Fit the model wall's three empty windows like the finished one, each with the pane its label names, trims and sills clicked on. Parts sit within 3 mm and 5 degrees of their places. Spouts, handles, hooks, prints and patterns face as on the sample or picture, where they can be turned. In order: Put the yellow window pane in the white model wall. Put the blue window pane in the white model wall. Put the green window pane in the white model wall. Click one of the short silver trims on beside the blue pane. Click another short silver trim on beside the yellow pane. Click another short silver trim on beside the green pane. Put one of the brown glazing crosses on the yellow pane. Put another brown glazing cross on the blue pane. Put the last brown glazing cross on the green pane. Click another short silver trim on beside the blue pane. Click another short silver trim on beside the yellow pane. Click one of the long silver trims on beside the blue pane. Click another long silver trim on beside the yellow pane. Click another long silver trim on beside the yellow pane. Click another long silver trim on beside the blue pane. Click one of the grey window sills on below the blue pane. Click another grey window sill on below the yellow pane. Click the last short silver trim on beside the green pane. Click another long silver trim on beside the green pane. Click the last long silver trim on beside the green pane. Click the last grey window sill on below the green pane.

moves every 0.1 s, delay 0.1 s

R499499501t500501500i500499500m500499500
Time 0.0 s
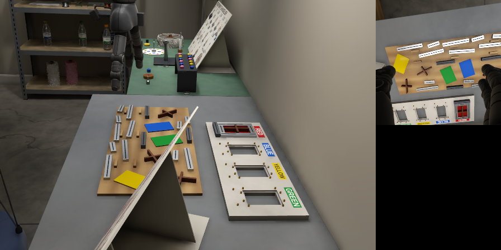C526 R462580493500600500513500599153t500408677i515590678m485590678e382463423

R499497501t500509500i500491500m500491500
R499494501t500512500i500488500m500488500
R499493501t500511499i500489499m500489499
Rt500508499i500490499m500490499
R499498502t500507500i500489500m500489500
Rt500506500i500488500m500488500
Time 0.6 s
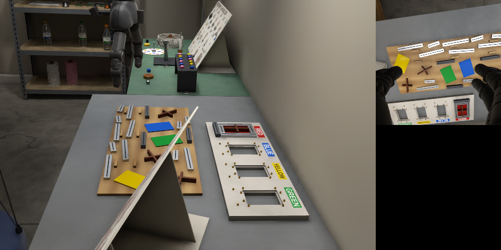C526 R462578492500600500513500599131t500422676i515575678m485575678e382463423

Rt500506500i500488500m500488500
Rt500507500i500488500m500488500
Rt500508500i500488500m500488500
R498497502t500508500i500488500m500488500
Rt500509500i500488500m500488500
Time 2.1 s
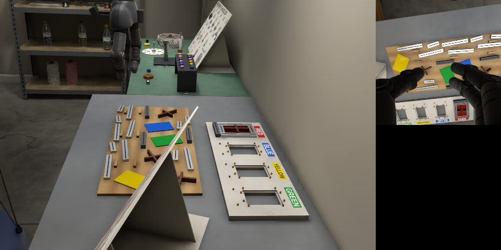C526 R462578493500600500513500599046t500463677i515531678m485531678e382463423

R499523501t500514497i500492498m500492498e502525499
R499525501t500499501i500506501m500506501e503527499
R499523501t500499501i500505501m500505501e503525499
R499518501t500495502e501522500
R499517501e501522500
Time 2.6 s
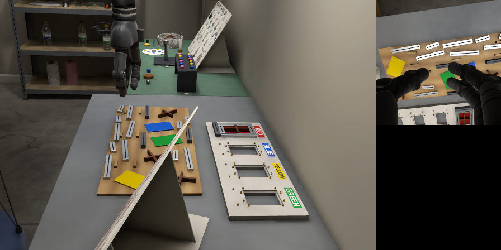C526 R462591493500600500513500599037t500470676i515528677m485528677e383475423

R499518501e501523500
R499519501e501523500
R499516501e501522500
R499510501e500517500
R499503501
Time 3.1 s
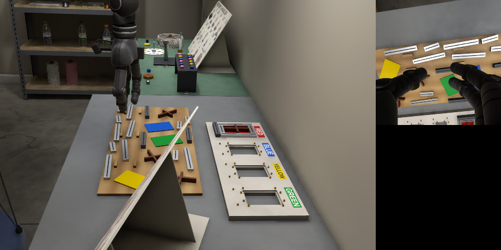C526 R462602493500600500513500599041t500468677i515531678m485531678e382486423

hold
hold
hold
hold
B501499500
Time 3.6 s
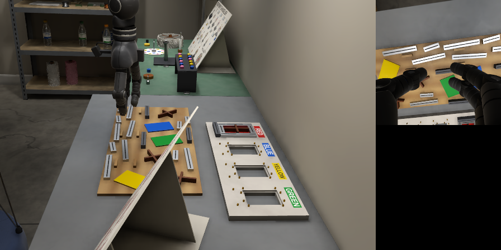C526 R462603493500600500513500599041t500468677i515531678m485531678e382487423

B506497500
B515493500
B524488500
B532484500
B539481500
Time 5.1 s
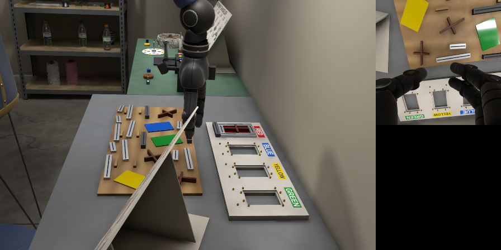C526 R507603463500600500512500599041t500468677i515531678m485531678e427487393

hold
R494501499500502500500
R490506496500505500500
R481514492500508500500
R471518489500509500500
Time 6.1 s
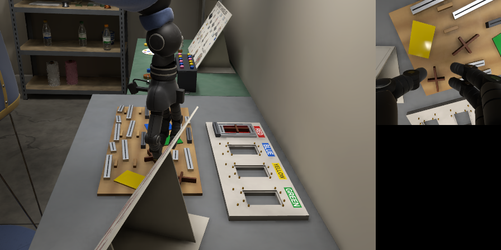C526 R486615455501600500533500594041t500468677i515531678m485531678e420494376

R467512489500509501500e486511479
R476507493500507501500
R486502496500506500500
R493500499
hold
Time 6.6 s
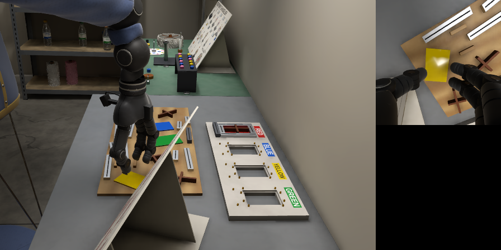C526 R472621449501600500548499588041t500468677i515531678m485531678e412499366

hold
hold
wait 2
R500498500
hold
hold
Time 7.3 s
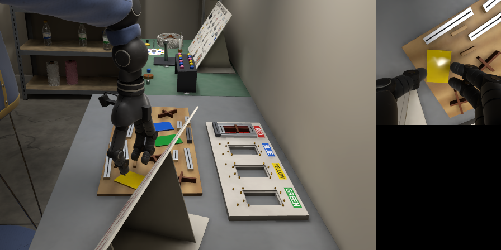C526 R471622449500600500548500588041t500468677i515531678m485531678e412499365

hold
R500504501
R501509501
R502511501
R502510501
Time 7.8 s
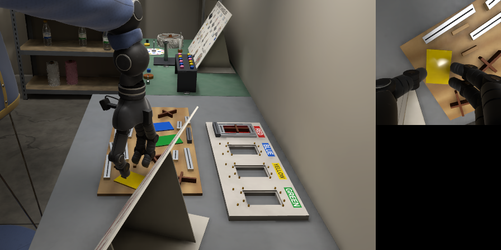C526 R472624449500600500548500588041t500468677i515531678m485531678e413500365

R501509501
R499508502
R499505501
R499501501
hold
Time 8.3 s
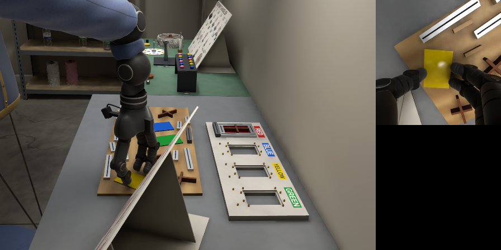C526 R472629449500600500548500588041t500468677i515531678m485531678e415503366

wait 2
R499500501
R499502501
R499504501
R500504501
R499504500
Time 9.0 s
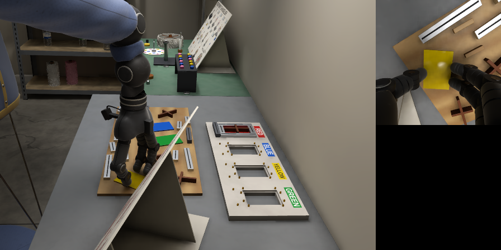C526 R472630449500600500548500588041t500468677i515531678m485531678e416504365

R499499501
R499498501
hold
hold
hold
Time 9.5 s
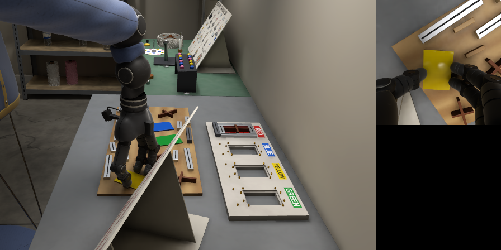C526 R472631449500600500548500588041t500468677i515531678m485531678e416505366

hold
Rt500501500i500499500m500499500
R500499500t500505500i500495500m500495500
hold
Rt500505500i500495500m500495500
R499500501t500505500i500495500m500495500
Rt500505500i500501500m500500499
Rt500502499i500499499m500499499
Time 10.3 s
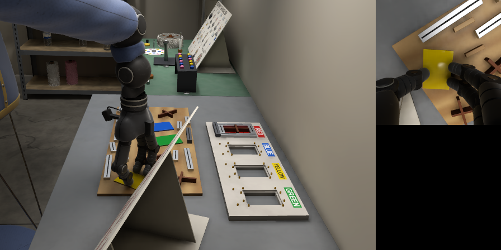C526 R473631449500600500548500588032t500473677i515528678m485528678e416505365

Rt500504498i500496499m500496499
Rt500507497i500493498m500493498
hold
hold
Rt500508498
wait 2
R499498501
R499495501
R499490501
R500485502
R505484503500498500500
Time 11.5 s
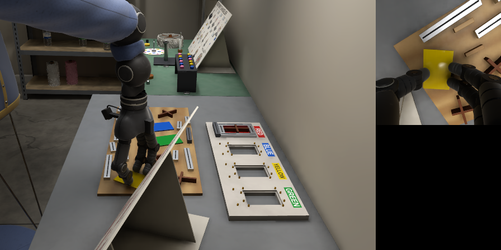C526 R473629449500600500548500588032t500473677i515527678m485527678e415504365

R512485504499495501500
R522489506499493501500e511493514
R533493508500492500500e515495518
R541496510500491500500e520499522
R546498511500491499500e524501527
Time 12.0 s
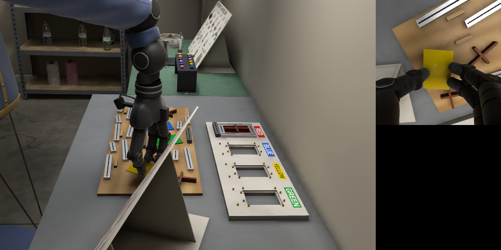C526 R482623451499600500540500592032t500473677i515527678m485527678e419500371

R547499512500491499500e524502528
R547498511500491499500e524503529
R547499511500491499500e524504530
R547499511500491499500e524504532
R547499511500491499500e524505534
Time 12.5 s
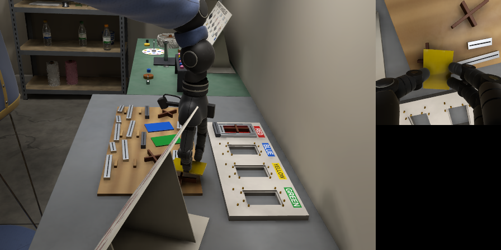C526 R509623456499600500523500597032t500473677i515527678m485527678e432500387

R547498511499491498500e523506535
R547500511499491498500e523508537
R546502511500491499500e523510539
R543505511500491499500
R537509509500491499500
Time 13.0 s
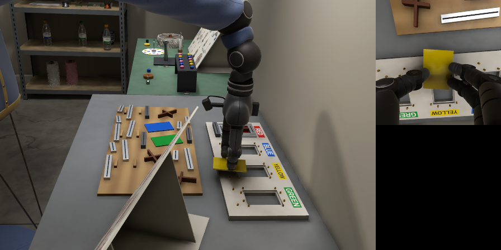C526 R535623461498600500506500600032t500473677i515527678m485527678e445502408

R526509506500492498500
R515506504499494498500
R506502502
R501499502
hold
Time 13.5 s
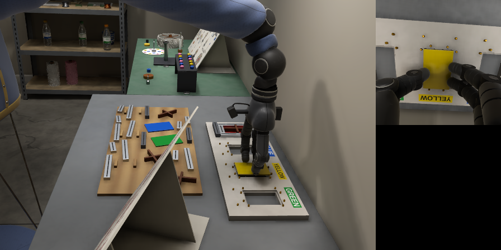C526 R548627464499600500493500600032t500473677i515527678m485527678e452507419

hold
hold
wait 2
R498498501
hold
hold
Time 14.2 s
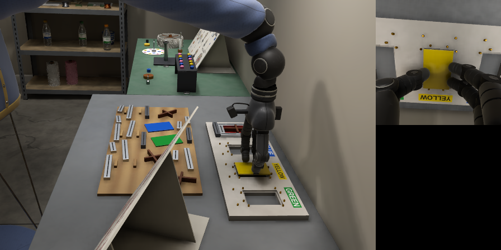C526 R548627464500600499494501600032t500473677i515527678m485527678e452507419

hold
R499500501
R498501501
R498502501501500500500
R499503501
R499503501e505513499
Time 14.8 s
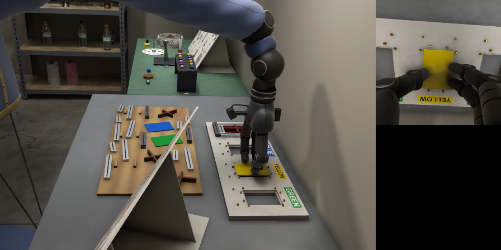C526 R547629464500600500494500600032t500473677i515527678m485527678e452508418

R499503502e505515498
R499503501e504513498
R499498501e502503503
hold
hold
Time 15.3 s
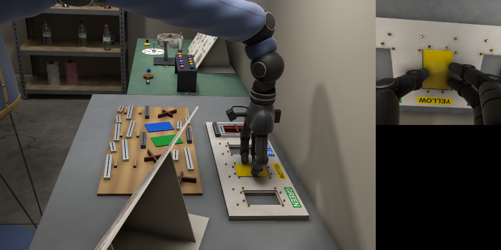C526 R548629464500600501494499600032t500472677i515527678m485527678e452511417

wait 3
R499498500
R500498500
hold
hold
R499500501
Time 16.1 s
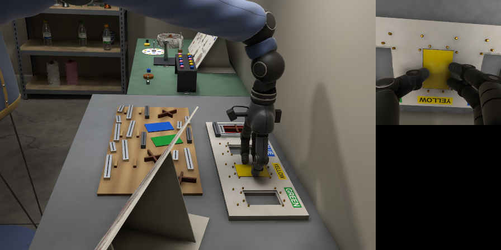C526 R548629464500600500494500600032t500472677i515527678m485527678e452510417

R499501501
R499502500
R499498501
hold
hold
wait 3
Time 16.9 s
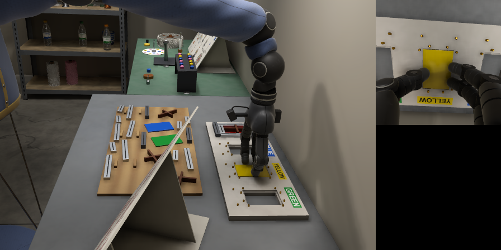C526 R548629464500600500494500600032t500473677i515527678m485527678e452510417

R499498500t500507498m500494499
Rt500502499i500498500m500498500
R499497501t500496500i500503500m500503500
R499496501t500494500i500504500m500504500
R500493501i500505500m500505500
R499490501t500498500i500502500m500502500
R495487505499499500500
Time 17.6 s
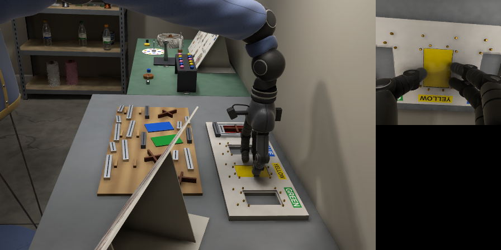C526 R548628464500600500494500600042t500467677i515531678m485531678e452510417

R489486509499498500500
R481488518500497500500
R473492525500497500500
R466496531500497500500e497493498
R463498534500496500500
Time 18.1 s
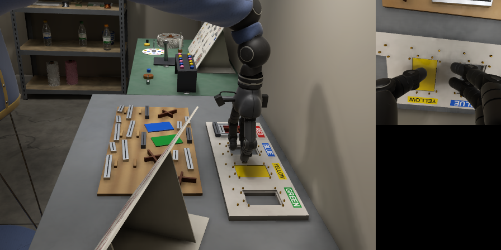C526 R538623472500600500489500599042t500467677i515531678m485531678e450505415

R462498536500496501500
R462499535500497501500
R462499535500497501500e500497504
R462498535501496501500e500496506
R462498536501496501500
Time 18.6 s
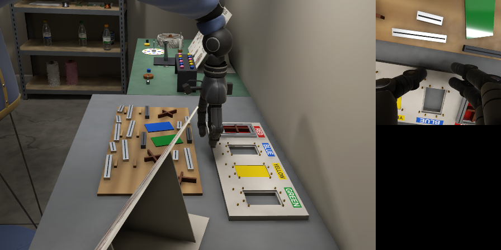C526 R518623492500600499483501598042t500467677i515531678m485531678e448501415

R462499535500496500500
R462499535500496500500
R462499535500496501500e504499512
R462500535500497501500e504498515
R462501535500497501500e505500516
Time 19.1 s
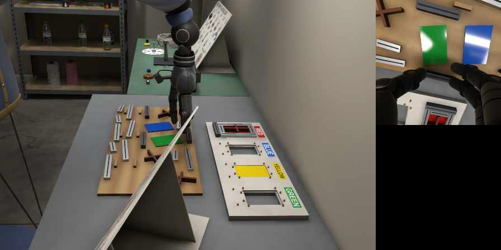C526 R498623511501600499475501597042t500467677i515531678m485531678e449499421

R465503532501496501500e506504515
R470506528501496501500e506505514
R479506520500497501500
R487504512500498500500
R493502506
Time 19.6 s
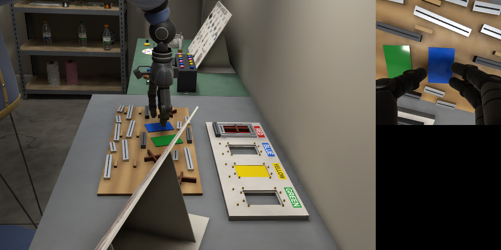C526 R483625525500600499470501595042t500467677i515531678m485531678e451499429

R497500502
hold
hold
hold
R500501501500499500500
R500504501
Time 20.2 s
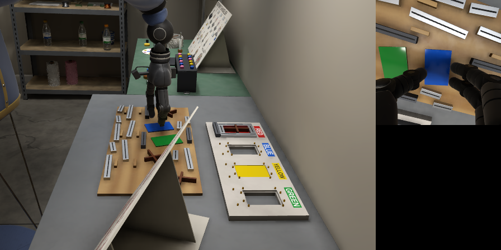C526 R482626526500600500469500595042t500467677i515531678m485531678e452499430

R500505500
R499505500
R499504501
R499504501500500500500
R499504501
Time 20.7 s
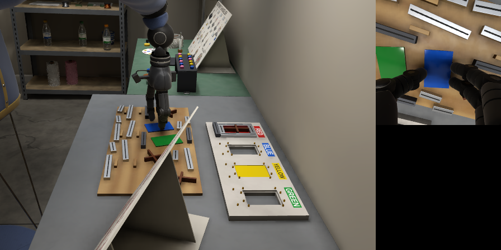C526 R482629526500600500468500595042t500467677i515531678m485531678e453501430

R499505501
R499505501
R499504501
R499499501
hold
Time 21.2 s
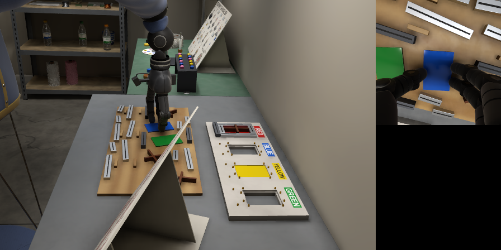C526 R482631526500600500468500595041t500468676i515531678m485531678e453503430

hold
R499499501
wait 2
Rt500505500i500495500m500496500
hold
Rt500505500m500496500
Rt500505500i500495500m500496500
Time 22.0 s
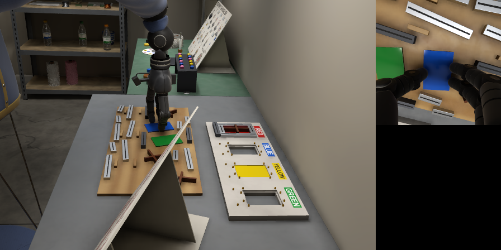C526 R482631526500600500468500595037t500470677i515529678m485529678e453503430

Rt500505500i500495500m500496500
Rt500502500i500499500m500499500
Rt500503499i500498499m500498499
Rt500506498i500495499m500496499
Rt500508497i500493498m500494498
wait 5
R500498501
R500495501
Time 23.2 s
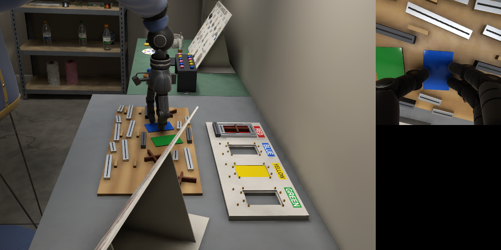C526 R482631526500600500468500595032t500473677i515527678m485527678e453503430

R499490501
R499487500
R504485498500501500500
R511485495500502500500
R523488490500503500500
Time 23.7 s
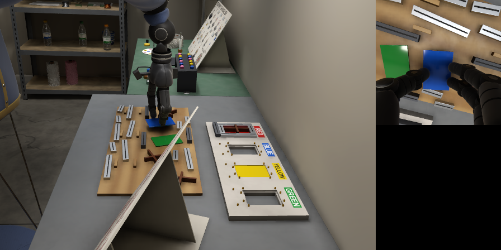C526 R484625525500600500469500595032t500473677i515527678m485527678e452500429

R534491484500505500500e498499495
R541495479499505500500e499501496
R544498478499505500500e502506497
R546499477500505500500e503507498
R547499477500505499500e503506500
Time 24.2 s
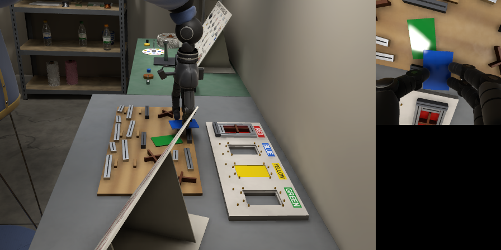C526 R504622514499600500478500597032t500473677i515527678m485527678e451500426

R546499477500504499500e504507503
R546499477499504499500
R547499477499505498500
R545502478500505498500
R542507479500505499500e509515513
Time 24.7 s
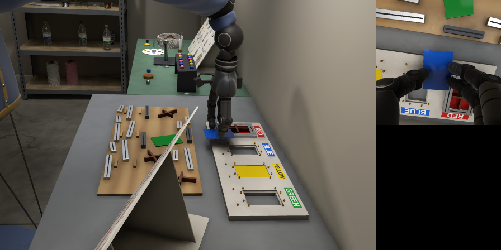C526 R530622501499600500486500599032t500473677i515527678m485527678e453503428

R536511482499505499500
R526510489499504499500
R515508494
R506504498
R501500500
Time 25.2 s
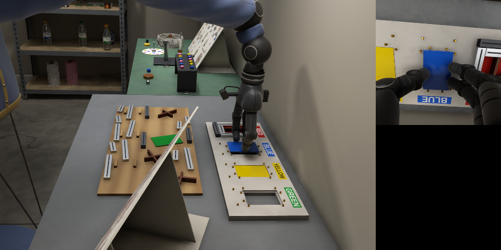C526 R545628493499600500493500600032t500473677i515527678m485527678e457510434

R499499501500501499500
R499499501500501499500
R499499501
hold
R499500502
R499501501500501500500
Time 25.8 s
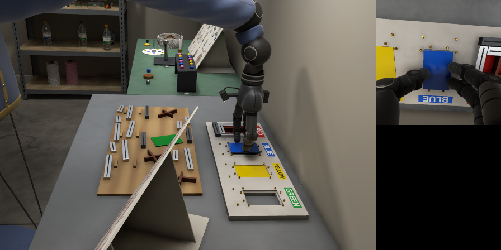C526 R546628493500600500494500600032t500473677i515527678m485527678e457511433

R499502501
R499503501
R499503501
R499503501
R499498501
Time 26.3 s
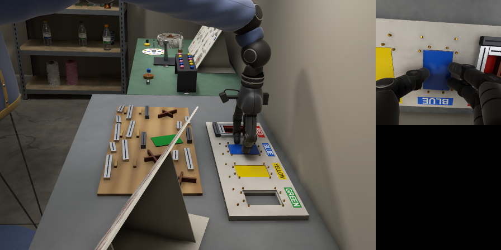C526 R546629493500600500494500600032t500473677i515527678m485527678e457512433

hold
R499499501
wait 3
R499498501t500508498i500495499m500495499
Rt500503499i500498499m500498499
R499497501t500497500i500503500m500503500
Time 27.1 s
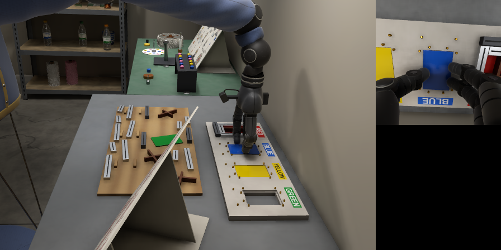C526 R545629493500600500494500600032t500473677i515527678m485527678e457512433

R499496501t500494500i500504500m500504500
R499493501t500494500i500505500m500505500
R498490501t500497500i500502500m500502500
R494487502499498500500
R487486503499497500500
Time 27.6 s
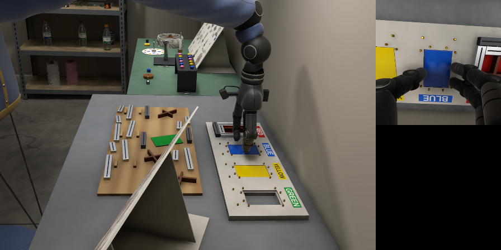C526 R545626493500600500494500600042t500467677i515531678m485531678e457510433

R475488506500495500500
R463492507500494500500
R455496508500494500500e491490479
R451497510500493500500e490490479
R450498511500493501500e491492482
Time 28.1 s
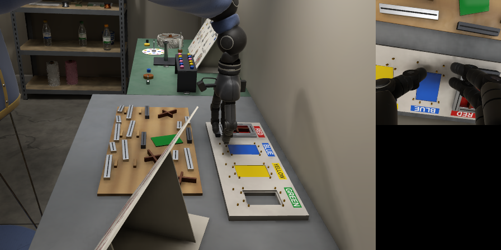C526 R528622496501600500484501599042t500467677i515531678m485531678e452504425

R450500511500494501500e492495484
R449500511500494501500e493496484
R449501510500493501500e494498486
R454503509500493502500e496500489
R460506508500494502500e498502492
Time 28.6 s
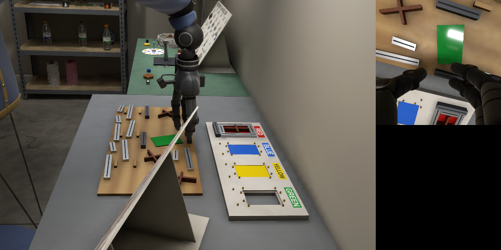C526 R501623502501600499471501596042t500467677i515531678m485531678e447499415

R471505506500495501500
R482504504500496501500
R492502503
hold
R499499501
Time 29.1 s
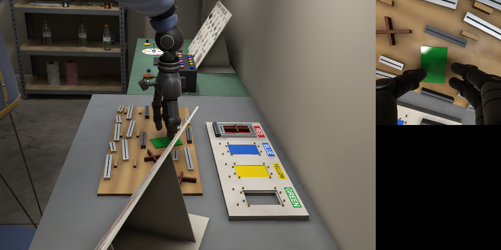C526 R490626504500600499465501594042t500467677i515531678m485531678e446499413

hold
R499498500
R499498496500499500500
R499498492
R498499489
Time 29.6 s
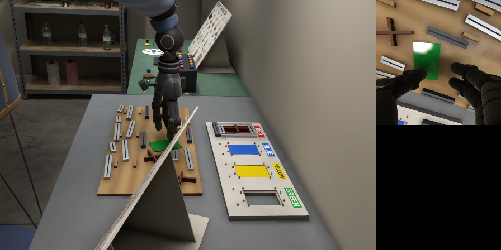C526 R489626503500600500464500593042t500467677i515531678m485531678e446499412

R498499490
R499499494
hold
hold
hold
